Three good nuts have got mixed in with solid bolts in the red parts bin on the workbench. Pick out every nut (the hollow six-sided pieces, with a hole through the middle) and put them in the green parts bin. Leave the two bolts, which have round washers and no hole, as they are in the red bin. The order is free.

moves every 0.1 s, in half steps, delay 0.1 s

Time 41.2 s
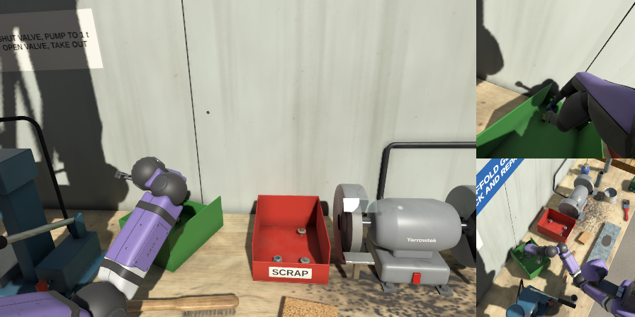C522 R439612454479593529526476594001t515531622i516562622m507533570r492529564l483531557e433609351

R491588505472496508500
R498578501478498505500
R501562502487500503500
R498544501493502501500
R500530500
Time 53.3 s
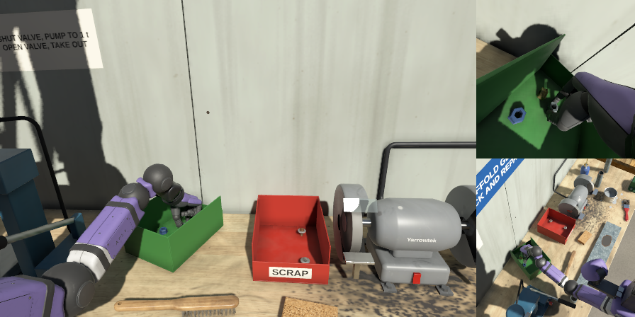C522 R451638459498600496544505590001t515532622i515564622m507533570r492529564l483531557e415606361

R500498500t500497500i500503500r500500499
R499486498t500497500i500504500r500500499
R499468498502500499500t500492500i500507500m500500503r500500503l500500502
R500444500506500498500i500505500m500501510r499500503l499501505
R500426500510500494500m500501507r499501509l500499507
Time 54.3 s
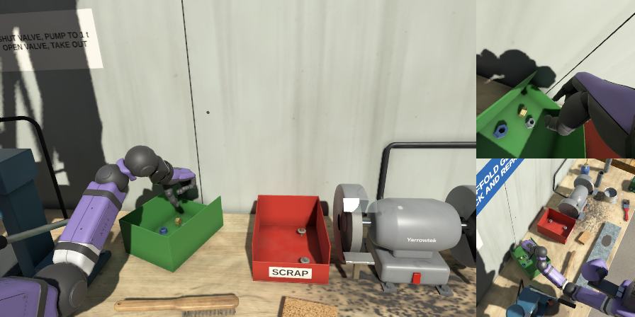C522 R451611458509598520543478588016t515522622i515572623m506534583r492530575l482532566e411607361

R499434496525500487500m500501503
R499444496518500490500m500501502
R499452498512500495500m500502501
R500470500m500501501
hold
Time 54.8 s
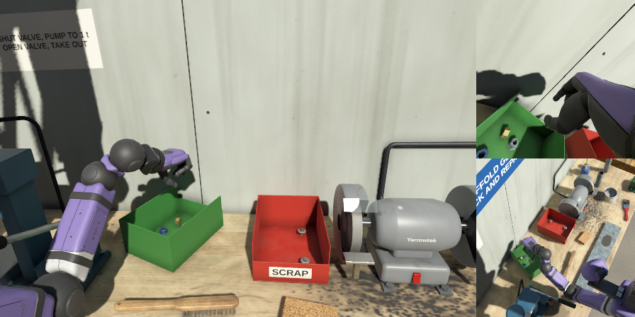C522 R451595458517591537540459582017t515522622i515572623m506536586r492531578l482532570e409610359

hold
hold
hold
hold
hold
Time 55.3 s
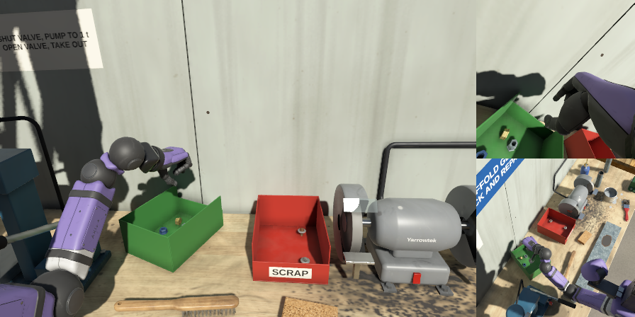C522 R451595458517591537540459582017t515522622i515572623m506536587r492531578l482532570e409610360

hold
hold
hold
hold
hold
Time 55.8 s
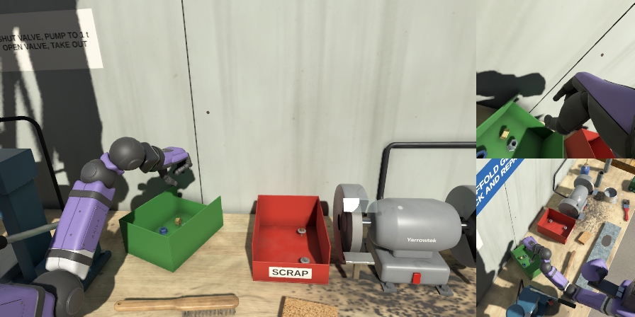C522 R451595458517591537540460582017t515522622i515572623m506536587r492531578l482532570e409610360

done
